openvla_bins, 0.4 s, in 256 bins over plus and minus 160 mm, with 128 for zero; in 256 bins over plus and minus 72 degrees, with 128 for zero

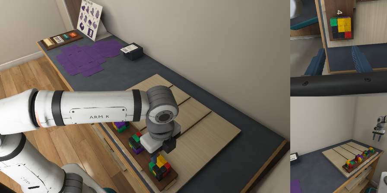R 50 180 561, 7 72 69, 79 -46 41, 50. Camera 725, -6 -72 -69

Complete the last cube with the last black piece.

127 123 123 128 128 128 185
